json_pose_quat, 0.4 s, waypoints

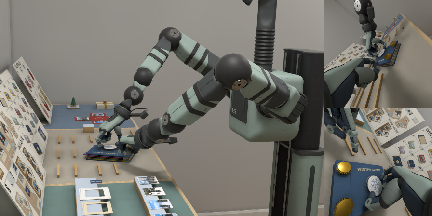R 562 -94 29, 0 0 -100, 95 33 0, 26, tips 15 13 91, 13 67 92, 5 37 55, -8 35 49. L 523 53 30, 19 -31 -93, -48 80 -36, 0, tips 27 -66 80, 24 -93 102, 5 -34 54, -8 -32 49. Base. Camera 728 1394 469, -22 -96 -19, -97 22 3
{"right": {"position": [0.562, -0.094, 0.029], "rotation": [0.000, -0.580, -0.814, 0.000], "gripper": 0.026, "thumb": [0.015, 0.013, 0.091], "index": [0.013, 0.067, 0.092], "middle": [0.005, 0.037, 0.055], "ring": [-0.008, 0.035, 0.049]}, "left": {"position": [0.523, 0.053, 0.030], "rotation": [0.051, -0.264, 0.947, -0.176], "gripper": 0.000, "thumb": [0.027, -0.066, 0.080], "index": [0.024, -0.093, 0.102], "middle": [0.005, -0.034, 0.054], "ring": [-0.008, -0.032, 0.049]}, "base": [0.000, 0.000, 0.000]}

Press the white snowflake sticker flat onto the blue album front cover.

{"right": {"position": [0.566, -0.094, 0.025], "rotation": [0.000, -0.582, -0.814, 0.000], "gripper": 0.012, "thumb": [0.014, 0.016, 0.090], "index": [0.013, 0.062, 0.090], "ring": [-0.008, 0.036, 0.049]}, "left": {"rotation": [0.053, -0.263, 0.947, -0.177], "thumb": [0.028, -0.066, 0.080], "index": [0.024, -0.091, 0.102], "middle": [0.005, -0.033, 0.054], "ring": [-0.008, -0.032, 0.050]}}
